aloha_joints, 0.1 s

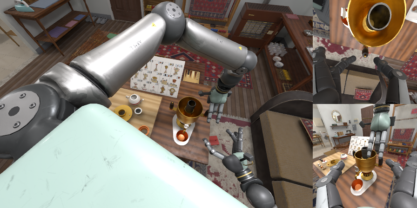R joints -28 30 -3 120 -37 12 108, 409 -96 309, 58 81 -9, 82 -58 1, 103, tips 0 -61 145, 23 102 130, 0 60 147, -23 102 129. L joints 96 3 -117 74 -66 13 14, 566 -4 282, 0 0 -100, 86 51 0, 43, tips 0 31 145, 23 -94 136, 0 -29 147, -23 -94 136. Torso joints 899. Base. Head 35 58. Camera 108 34 870, 43 31 -85, 57 -82 0
[1.679, 0.049, -2.038, 1.297, -1.145, 0.223, 0.239, 0.34, 0.000, 0.031, 0.145, 0.023, -0.094, 0.136, 0.000, -0.029, 0.147, -0.023, -0.094, 0.136, -0.492, 0.517, -0.044, 2.098, -0.639, 0.204, 1.879, 0.82, 0.000, -0.061, 0.145, 0.023, 0.102, 0.130, 0.000, 0.060, 0.147, -0.023, 0.102, 0.129, 0.899, 0.000, 0.000, 0.000, 0.610, 1.013]

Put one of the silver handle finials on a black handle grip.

[1.738, 0.192, -1.981, 1.514, -1.197, 0.182, 0.342, 0.34, 0.000, 0.032, 0.145, 0.023, -0.102, 0.130, 0.000, -0.029, 0.147, -0.023, -0.101, 0.130, -0.491, 0.517, -0.045, 2.100, -0.639, 0.202, 1.879, 0.82, 0.000, -0.061, 0.145, 0.023, 0.102, 0.130, 0.000, 0.060, 0.146, -0.023, 0.103, 0.129, 0.899, 0.000, 0.000, 0.000, 0.610, 1.013]
